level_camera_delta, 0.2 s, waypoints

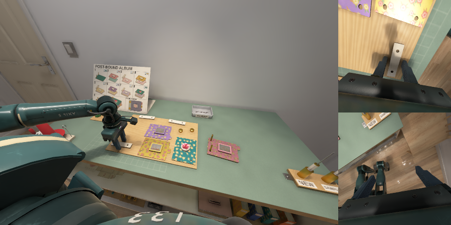R 459 202 -29, 0 100 0, 87 0 -49, 110. L -227 431 347, 0 100 0, -17 -1 -99, 40. Base. Head 29 36. Camera 453, 0 59 81, 100 0 0

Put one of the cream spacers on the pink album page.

R500500500 L500501500500500500500 B500500500
